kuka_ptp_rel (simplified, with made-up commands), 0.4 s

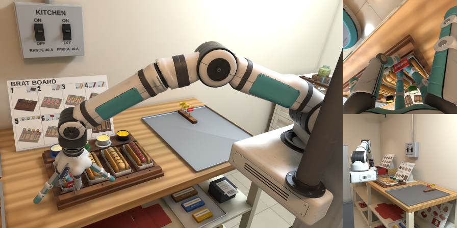R joints -64 63 60 -13 53 73, 417 627 84, 21 0 -98, 98 -2 21, 16, tips 0 -16 146, 113 -37 129, 9 13 147, -9 13 147, -113 -37 129. Torso joints 762. Base. Camera -286 756 688, 74 -51 -44, -53 -84 9

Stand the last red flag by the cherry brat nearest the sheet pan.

PTP_REL {A1 1.54, A2 -5.83, A3 4.90, A4 0.62, A5 1.08, A6 -2.13}
GRIP(18.2)
SET_thumb({thumb_x 0.0, thumb_y -0.6, thumb_z 1.4})
SET_middle({middle_x 1.0, middle_y 1.2, middle_z 0.0})
SET_ring({ring_x -1.0, ring_y 1.2, ring_z 0.0})
